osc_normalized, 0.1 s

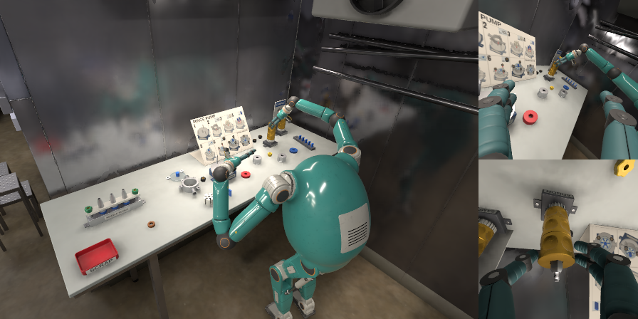R 717 -237 165, 49 21 -85, -40 92 0, 56, tips 0 -40 146, 12 32 147, -12 33 147. L 376 235 238, 60 -80 -7, -71 -57 41, 126, tips 0 75 145, 12 -74 147, -12 -74 147. Base. Camera -654 872 960, 72 -44 -53, -50 -87 4

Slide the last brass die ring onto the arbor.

[-0.074, -0.039, 0.015, 0.030, -0.016, -0.030, -0.18, 0.000, -0.042, 0.000, 0.000, 0.049, 0.000, 0.000, 0.050, 0.000, 0.000, 0.000, 0.000, 0.000, 0.000, 0.000, -1.00, 0.000, 0.000, 0.000, 0.000, 0.000, 0.000, 0.000, 0.000, 0.000, 0.000, 0.000, 0.000]
